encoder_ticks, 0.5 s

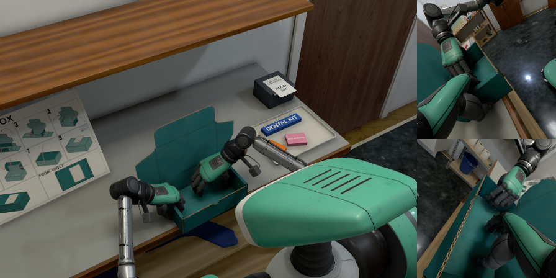R joints 51 27 -37 88 69 -78 -53, 554 -75 26, 14 -1 -99, 9 100 0, 62, tips 15 9 125, 21 86 125, 4 85 125, -12 86 121, -28 88 109. L joints 46 20 -26 84 70 -90 -60, 528 75 21, 0 -9 -100, 0 100 -9, 3, tips 17 -39 123, 24 -57 125, 5 -58 123, -12 -57 120, -27 -57 109. Torso joints 211. Base. Camera -205 362 1110, 62 -35 -70, -50 -87 -1
2631,2354,1622,3048,2832,1161,1449,62,15,9,125,21,86,125,4,85,125,-12,86,121,-28,88,109,2575,2272,1752,3003,2847,1022,1366,3,17,-39,123,24,-57,125,5,-58,123,-12,-57,120,-27,-57,109,211,0,0,2048

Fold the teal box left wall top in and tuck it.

2723,2320,1644,2831,2872,1124,1376,63,15,8,125,21,85,125,4,86,125,-12,86,121,-28,88,109,2686,2171,1707,2815,2808,1067,1332,0,19,-70,107,20,-39,116,5,-51,120,-12,-56,120,-27,-56,109,211,0,0,2048
